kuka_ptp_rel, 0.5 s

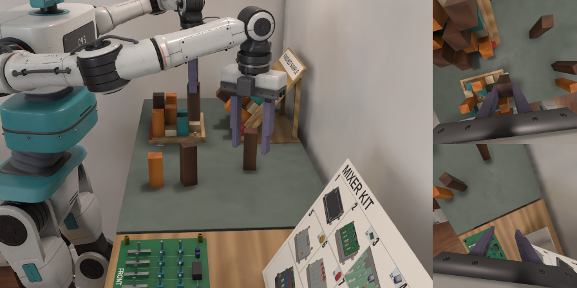R joints 100 24 -85 50 -89 103 -42, 606 -234 229, 0 0 -100, 93 -36 0, 58. L joints 106 59 -92 118 -78 95 64, 392 250 193, 1 -1 -100, 9 -100 1, 37. Torso joints 394. Camera 663 -1207 675, -12 90 -42, 99 14 1

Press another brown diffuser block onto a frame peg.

L: PTP_REL {A1 0.17, A2 4.88, A3 0.19, A4 0.49, A5 -0.71, A6 1.09, A7 1.50}
L: GRIP(27.3)
